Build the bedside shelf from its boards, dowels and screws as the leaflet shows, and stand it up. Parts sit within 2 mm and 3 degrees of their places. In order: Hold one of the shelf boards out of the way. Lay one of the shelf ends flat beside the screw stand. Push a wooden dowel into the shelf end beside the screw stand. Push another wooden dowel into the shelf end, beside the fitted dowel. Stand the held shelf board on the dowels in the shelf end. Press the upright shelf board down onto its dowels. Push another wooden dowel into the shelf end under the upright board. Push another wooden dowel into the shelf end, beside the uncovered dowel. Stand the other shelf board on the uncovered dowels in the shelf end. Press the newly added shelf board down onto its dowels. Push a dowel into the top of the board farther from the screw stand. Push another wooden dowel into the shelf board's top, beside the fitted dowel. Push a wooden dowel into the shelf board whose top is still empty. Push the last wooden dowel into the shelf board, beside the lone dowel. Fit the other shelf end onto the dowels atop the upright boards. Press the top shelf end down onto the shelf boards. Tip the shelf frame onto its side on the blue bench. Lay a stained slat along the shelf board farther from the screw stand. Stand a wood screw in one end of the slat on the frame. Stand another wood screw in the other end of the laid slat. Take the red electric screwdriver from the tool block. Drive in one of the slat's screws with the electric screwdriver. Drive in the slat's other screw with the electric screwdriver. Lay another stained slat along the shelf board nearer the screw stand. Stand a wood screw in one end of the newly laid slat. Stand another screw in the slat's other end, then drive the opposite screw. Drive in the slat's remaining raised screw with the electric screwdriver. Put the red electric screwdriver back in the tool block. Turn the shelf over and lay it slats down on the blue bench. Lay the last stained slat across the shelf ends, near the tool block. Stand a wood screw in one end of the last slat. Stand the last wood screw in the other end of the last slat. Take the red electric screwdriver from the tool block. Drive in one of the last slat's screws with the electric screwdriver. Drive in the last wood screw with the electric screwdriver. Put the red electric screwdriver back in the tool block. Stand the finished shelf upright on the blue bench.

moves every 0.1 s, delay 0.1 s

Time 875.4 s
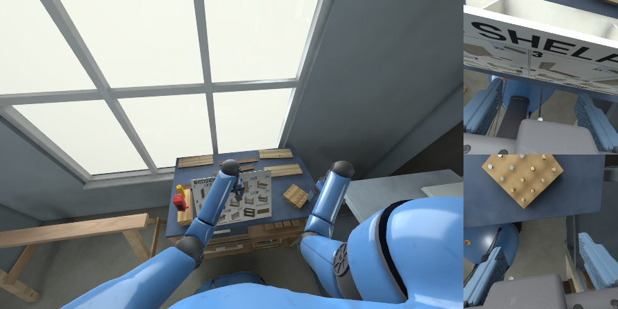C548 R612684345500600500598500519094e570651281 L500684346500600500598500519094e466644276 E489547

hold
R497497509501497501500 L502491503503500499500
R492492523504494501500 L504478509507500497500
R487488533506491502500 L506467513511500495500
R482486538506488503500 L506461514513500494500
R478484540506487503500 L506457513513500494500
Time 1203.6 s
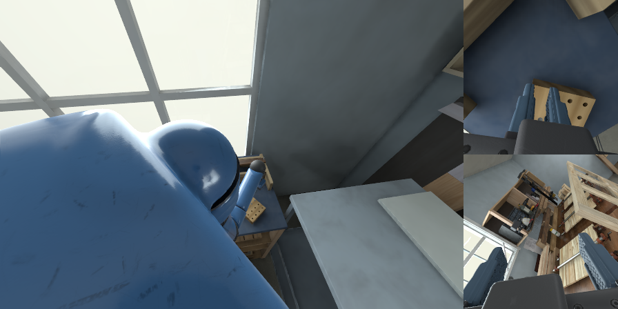C546 R623524077540501408433569472094e599603132 L534706372505600507573502432018e495656300 E562546

L480508461496503503500
L483506466497503502500
L486505472497502502500
L492503484498501501500
hold
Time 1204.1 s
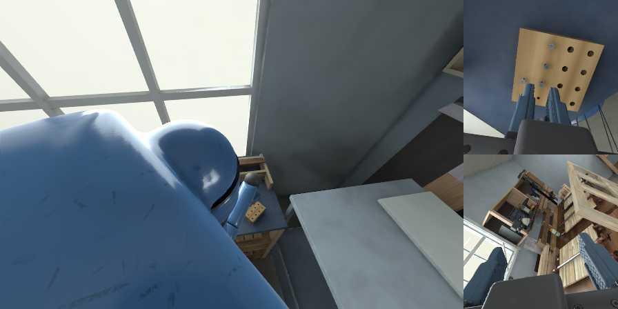C546 R623524077540501408433569472094e599603132 L525710353500600501570500428018e487658284 E562546

L500500501
hold
hold
hold
L500508499499500500500
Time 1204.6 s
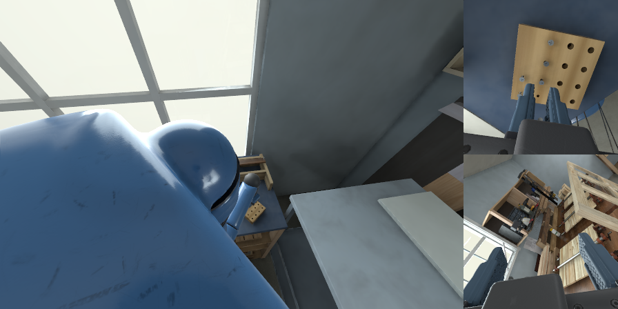C546 R623524077540501408433569472094e598603132 L525710353501600501570500428018e486658283 E562546

L500516499
L500517500
L500515500
L500513500500500501500
L500510500
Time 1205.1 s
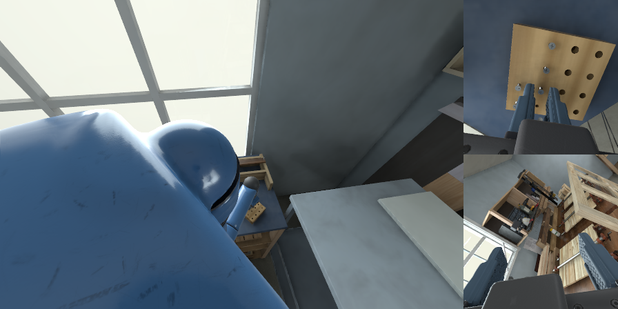C546 R623524077540501408433569472094e598603132 L525718353500600500570500428018e486658283 E562546

L500505500
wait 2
L500500500500500500497
L500500500500500500496
L500499500500500500508
hold
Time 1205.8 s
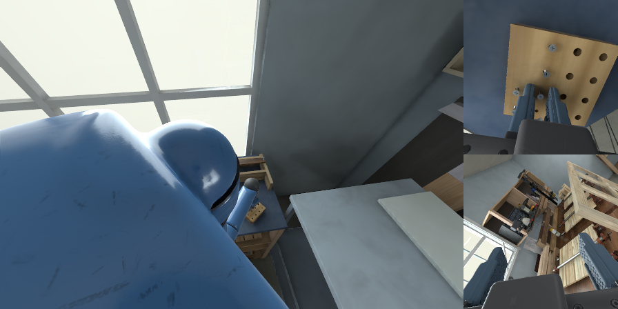C546 R623524077540501408433569472094e598603132 L525720353500600500570500428014e486658283 E562546

L500500500500500500497
hold
hold
L500500500500500500497
hold
